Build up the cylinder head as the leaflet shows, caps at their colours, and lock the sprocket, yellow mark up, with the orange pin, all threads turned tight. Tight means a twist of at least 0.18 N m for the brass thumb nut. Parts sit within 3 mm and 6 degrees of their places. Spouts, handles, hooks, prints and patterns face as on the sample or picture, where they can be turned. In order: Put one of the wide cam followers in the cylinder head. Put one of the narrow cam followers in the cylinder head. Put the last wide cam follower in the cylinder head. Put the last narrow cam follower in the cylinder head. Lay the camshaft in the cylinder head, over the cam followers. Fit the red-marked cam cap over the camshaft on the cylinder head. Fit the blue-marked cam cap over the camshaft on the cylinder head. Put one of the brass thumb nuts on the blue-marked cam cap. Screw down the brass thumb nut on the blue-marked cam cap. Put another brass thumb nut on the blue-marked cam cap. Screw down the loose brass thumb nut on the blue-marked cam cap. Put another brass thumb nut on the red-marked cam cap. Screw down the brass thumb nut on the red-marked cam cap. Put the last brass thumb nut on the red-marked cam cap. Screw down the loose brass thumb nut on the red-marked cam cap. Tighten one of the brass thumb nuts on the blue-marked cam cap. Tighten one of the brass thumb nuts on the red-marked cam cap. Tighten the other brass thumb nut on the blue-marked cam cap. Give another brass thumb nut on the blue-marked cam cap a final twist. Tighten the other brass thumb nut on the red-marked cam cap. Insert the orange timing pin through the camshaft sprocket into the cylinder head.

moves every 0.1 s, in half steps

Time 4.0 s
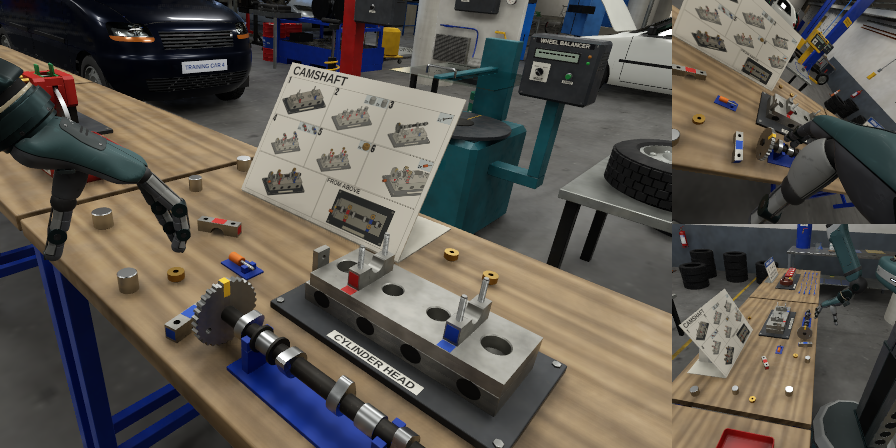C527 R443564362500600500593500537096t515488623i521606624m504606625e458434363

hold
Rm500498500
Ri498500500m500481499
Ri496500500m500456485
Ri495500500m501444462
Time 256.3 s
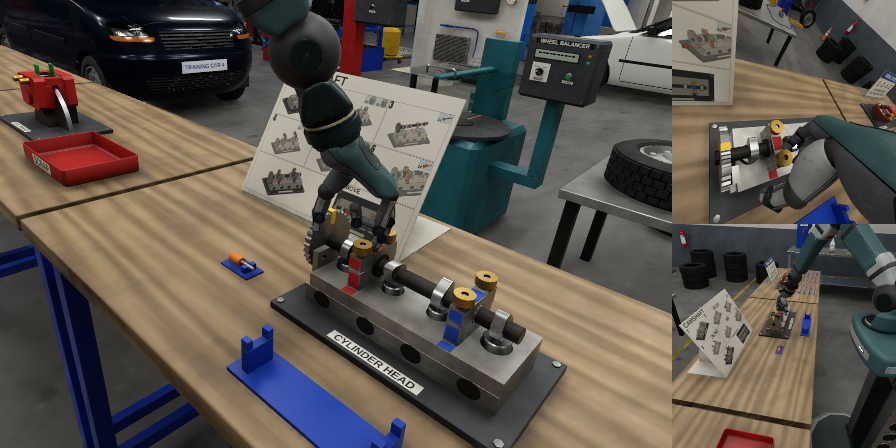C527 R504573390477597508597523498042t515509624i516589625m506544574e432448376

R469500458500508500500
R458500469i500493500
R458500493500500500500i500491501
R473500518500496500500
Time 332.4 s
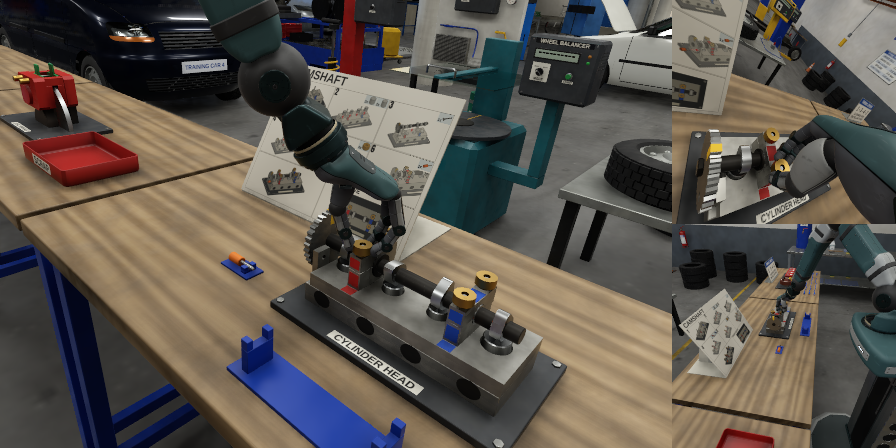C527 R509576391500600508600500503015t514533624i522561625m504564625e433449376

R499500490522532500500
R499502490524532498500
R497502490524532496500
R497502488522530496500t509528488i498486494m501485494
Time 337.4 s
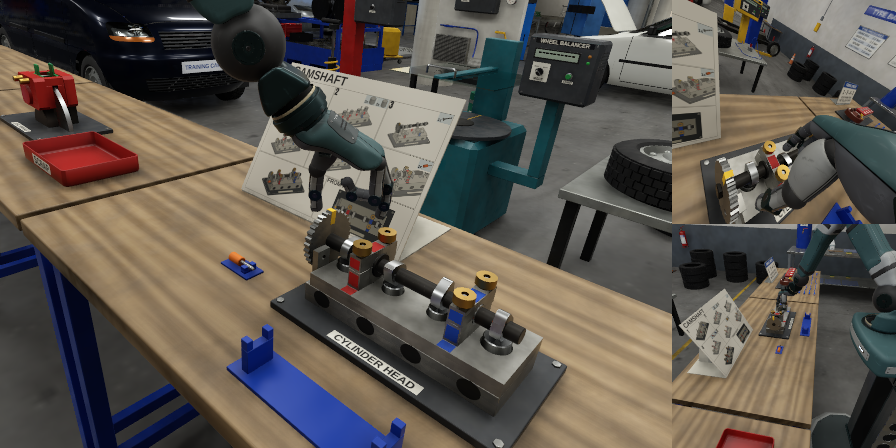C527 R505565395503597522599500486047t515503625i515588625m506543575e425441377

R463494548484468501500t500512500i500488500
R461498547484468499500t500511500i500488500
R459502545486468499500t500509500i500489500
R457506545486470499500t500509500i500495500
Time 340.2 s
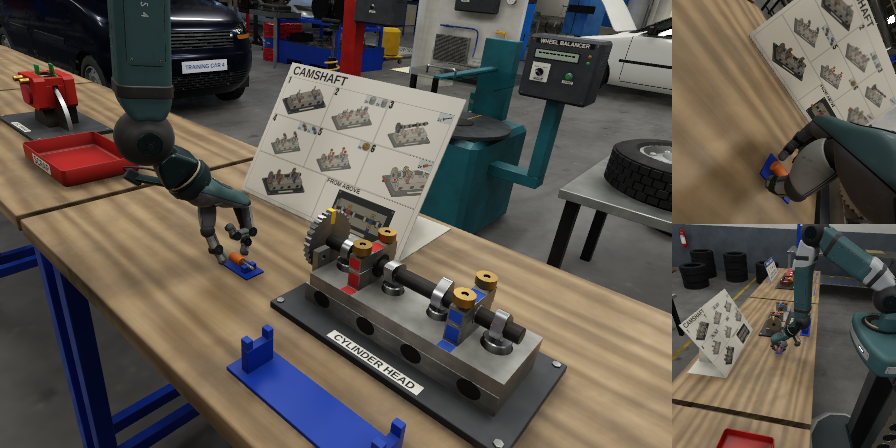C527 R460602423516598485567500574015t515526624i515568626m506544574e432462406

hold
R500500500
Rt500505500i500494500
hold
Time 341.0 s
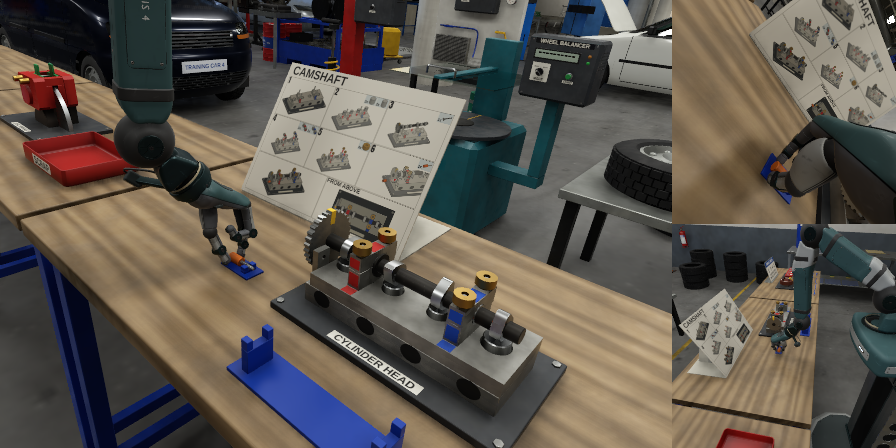C527 R460603423516597485567500574006t515531624i516560625m506544574e433462406

Rt500501500i500498500
Rt501507498i502491498m500500498
Rt501513495i502485495m500500497
Rt502515494i503484494m500500497
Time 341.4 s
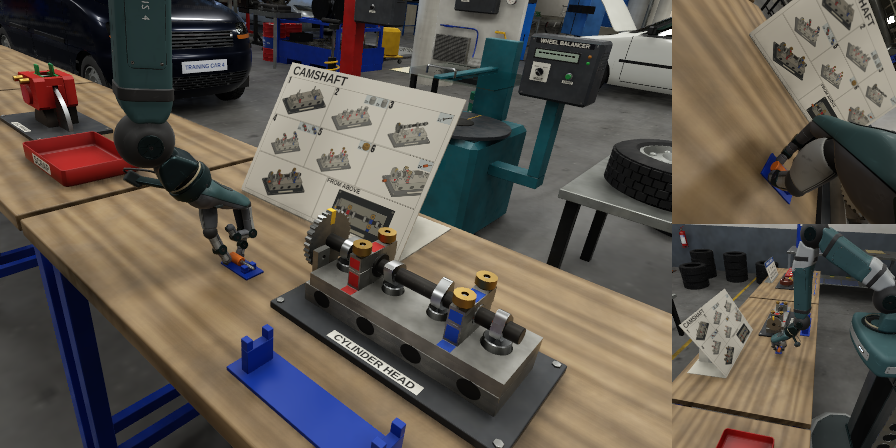C527 R460603423516597485567500574003t515533624i516559625m506544573e433462406

R500496500t501516495m500500497
R500476500m500500497
R500458500m500500497
R500452500t502515495m500500497
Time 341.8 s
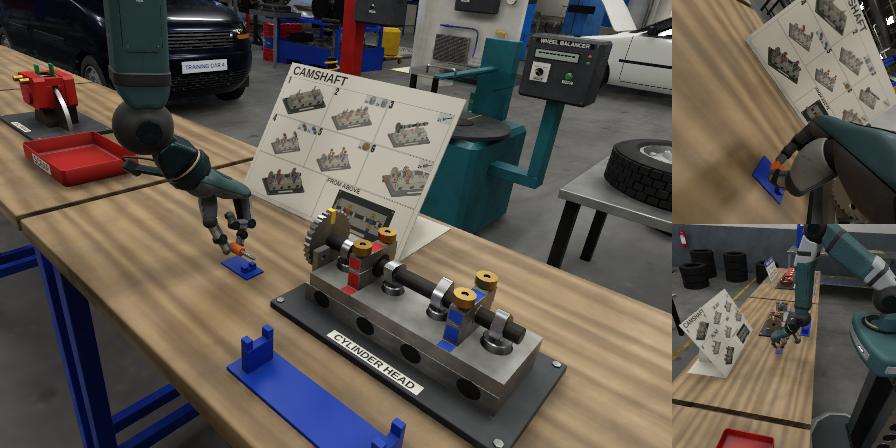C527 R460597423516597485567500574003t515534624i517559625m506544569e430458404

R500460498
R500476500m500500497
hold
hold
Rm500500497
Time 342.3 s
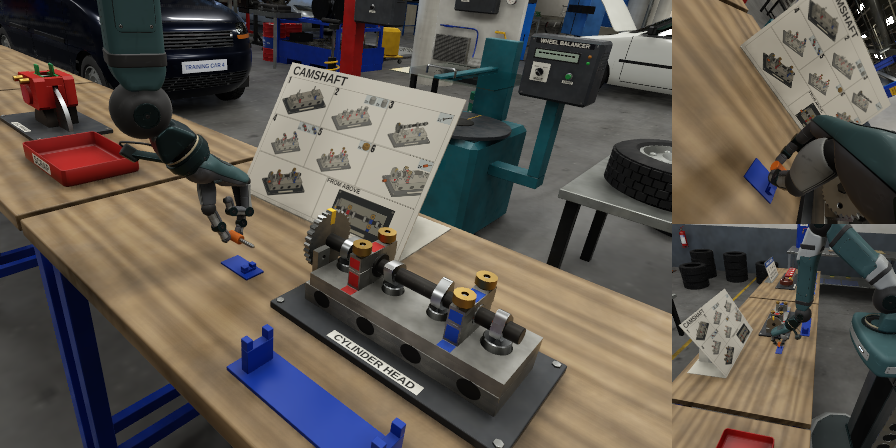C527 R460592423516597485567500574003t515534624i517559625m506544566e427453403

R504498498
R512480497496500502500
R526462494492498505500
R549460489485496507500
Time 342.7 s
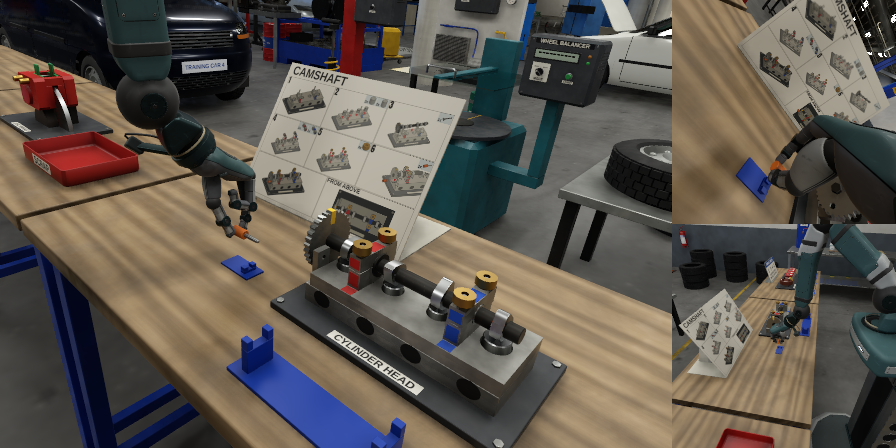C527 R463589423515597482567503574003t515534624i517559625m506544563e425449400

R567470483481496511500
R576484475483498511500
R572496471485500509500
R554506474492502505500
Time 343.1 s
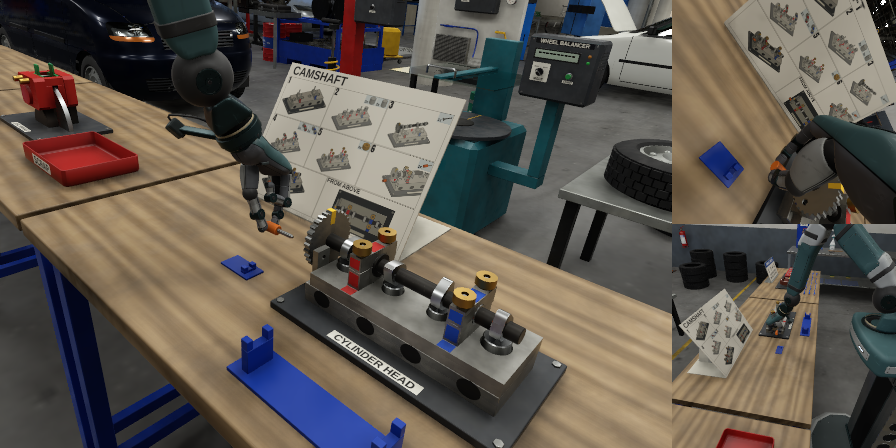C527 R477585418508595471565517574003t515534624i517559625m506544563e426447395

R536510478496504504500
R519506485
hold
R500500498t503515495m500501500
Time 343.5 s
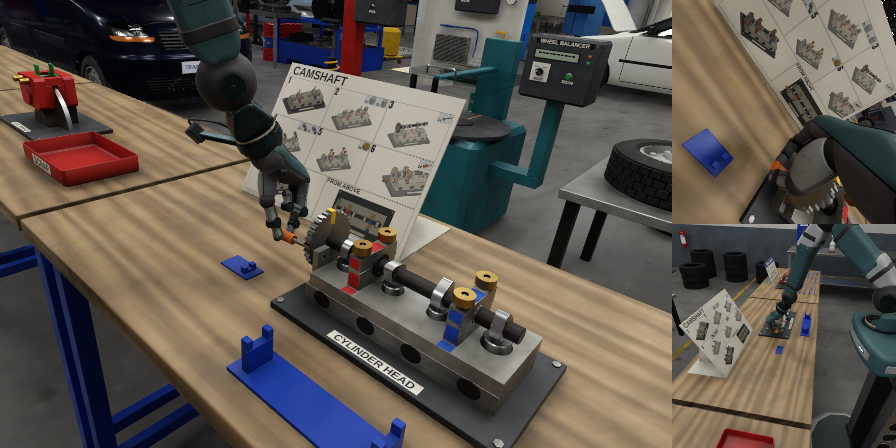C527 R482586415506595469566520573003t515534624i517559625m506544563e429449393

hold
hold
R502500498
R504500498
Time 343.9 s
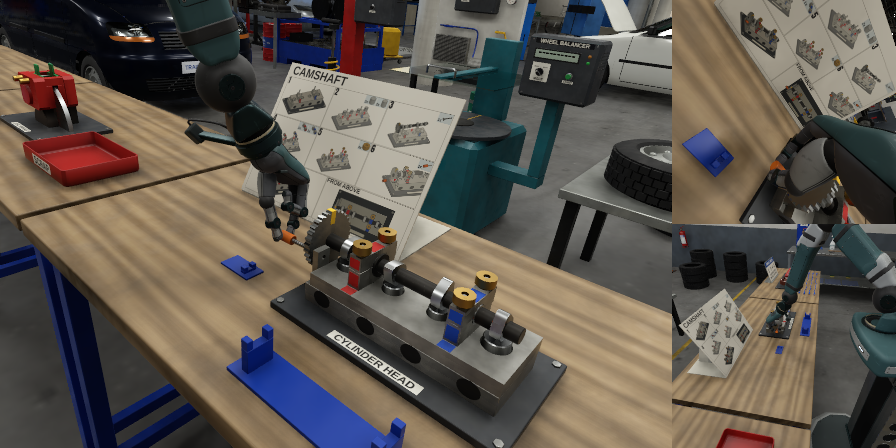C527 R482586414506595469566520573003t516534624i517559625m506545563e429450393

R508500495498500500500
R513500489498500502500
R515500487
R513502489498500502500
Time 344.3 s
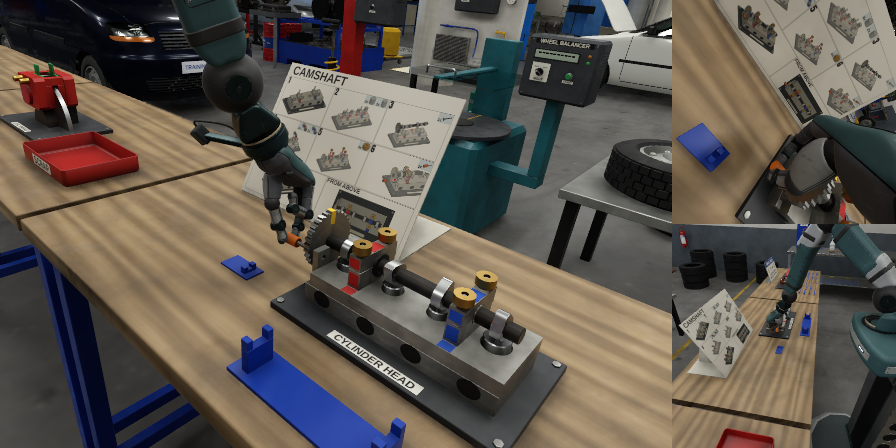C527 R484586413505595468566521572003t516534624i517559625m506545563e430450392

R513502491498500504500
R515502489496500504500
R515502487
R515500487498500502500
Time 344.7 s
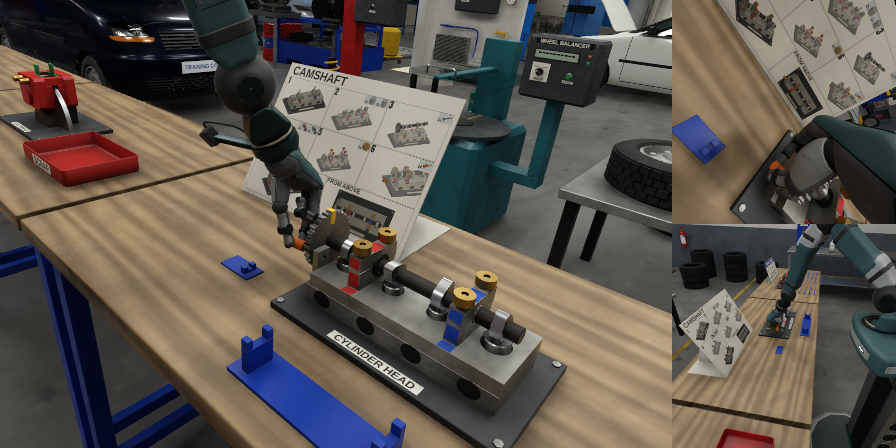C527 R487587410503594466565524572003t517534624i517559625m506545563e431451391

R515498487498500498500
R511498489500498494500
R507498492
R502498496500500498500
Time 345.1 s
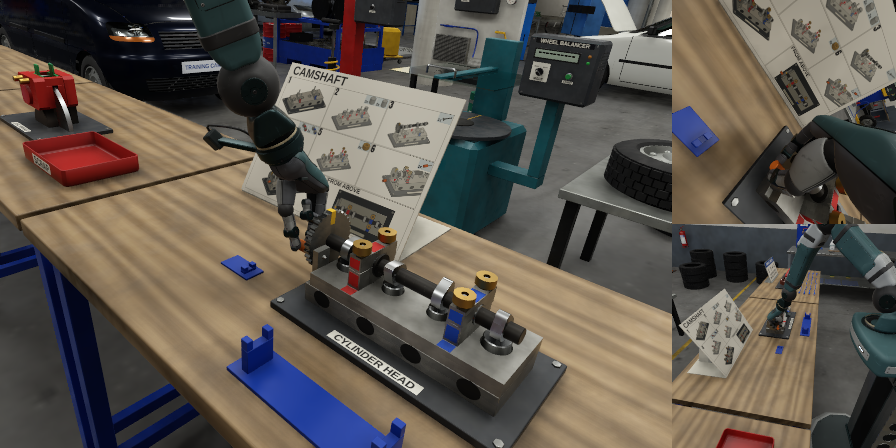C527 R490586408506594465565523572003t517534624i517559625m506545563e432451390

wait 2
Rt500508498i500493498
R500500500t499500500i500499500
Rt500498500i500502500
Rt500496500i500504500
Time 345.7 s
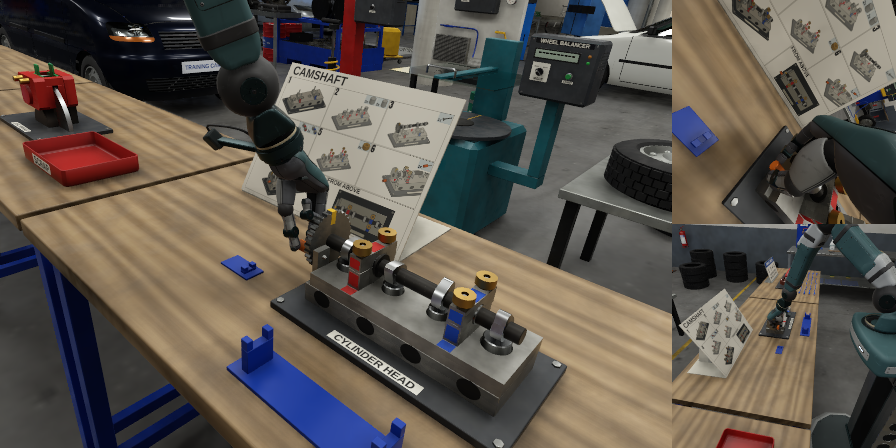C527 R490586408506594465565523572006t517532624i517560625m506545563e432451390

Rt500494500i500507500m500500502
Rt499493500i499508500m500501504
Rt499496500i499505500m500498508
Rt499498500m500498508
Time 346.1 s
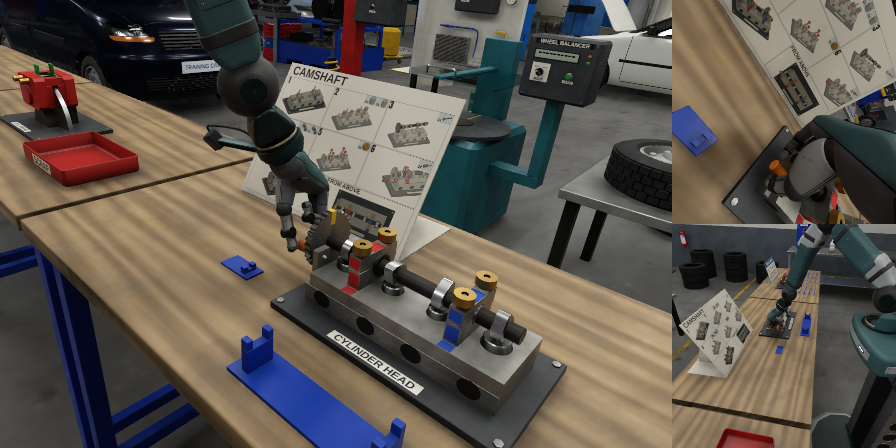C527 R490586408506594465565523572015t516525624i516568625m506544569e432451390

R494498506500498500500t499500500m500497505
R479492519500494500500m500500503
R468484532502490494500t499489500i499511500
R463478542505488488500m500501502
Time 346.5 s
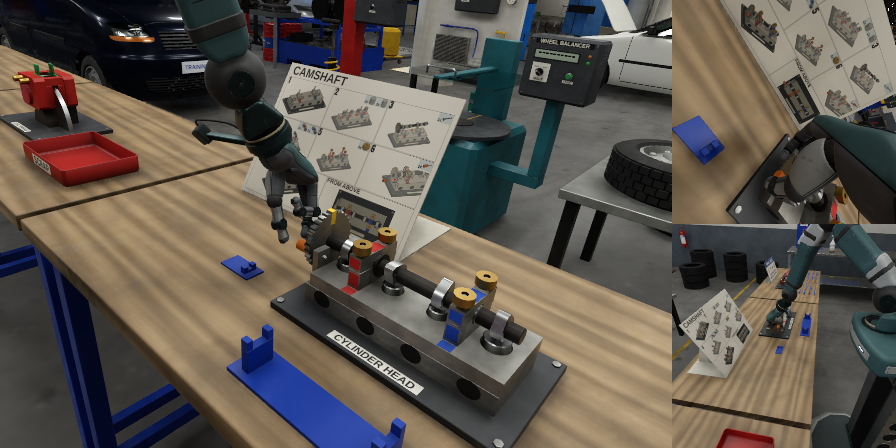C527 R485584413510594466562520576022t515521624i515573625m506543573e429449391

R463474546507488482500
R467472548512488477500i500504500
R471474544512488477500
R475478538511490479500
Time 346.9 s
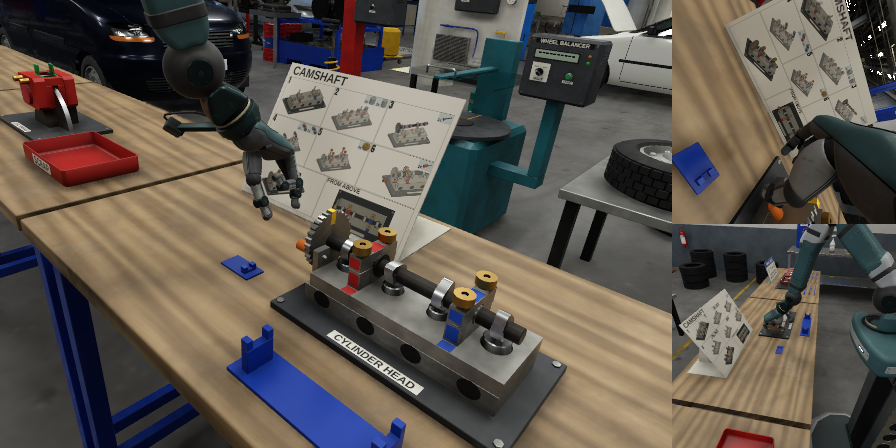C527 R479578422528593475557505582032t515515624i515579625m506543574e423445395

R482486525507492486500
R491492513504496494500
R498498504
R500500500500500500500
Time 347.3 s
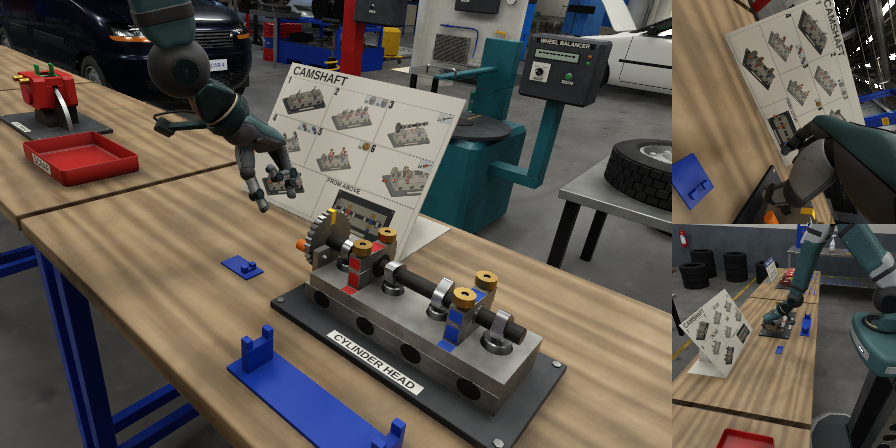C527 R478577425533592478556500583032t515514624i515579625m506543574e421444396

hold
hold
hold
hold
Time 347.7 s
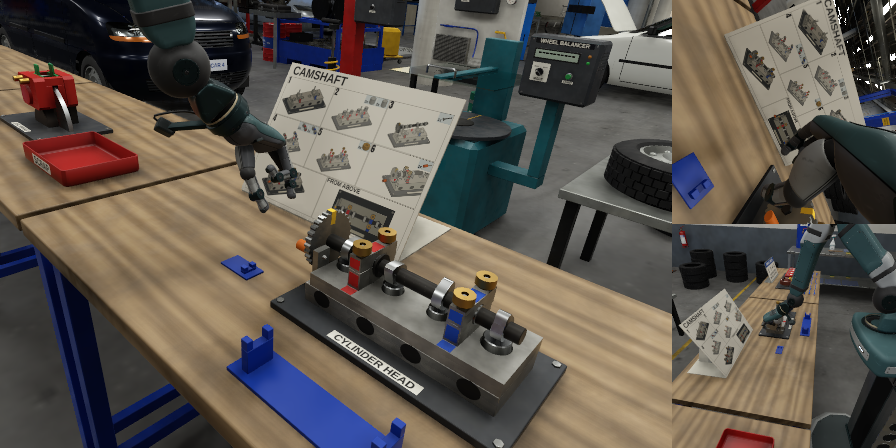C527 R478577425533592478555500583032t515514624i515579625m506543574e421444396

hold
hold
hold
hold
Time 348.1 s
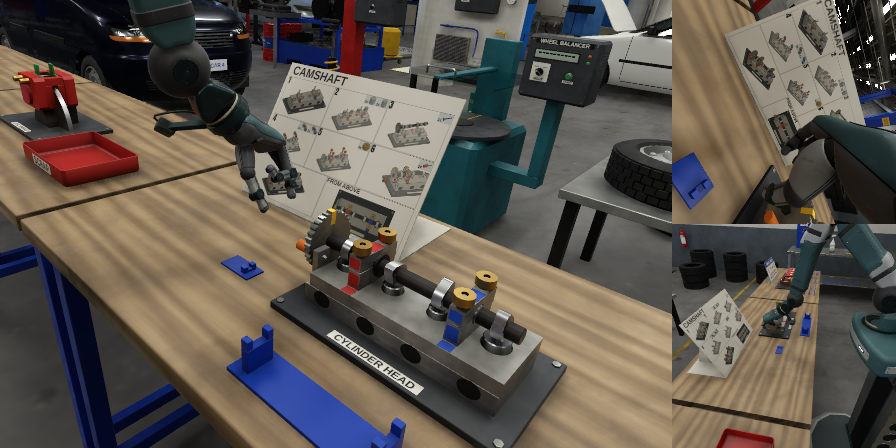C527 R478577425533592478555500583032t515514624i515579625m506543574e421444396

done
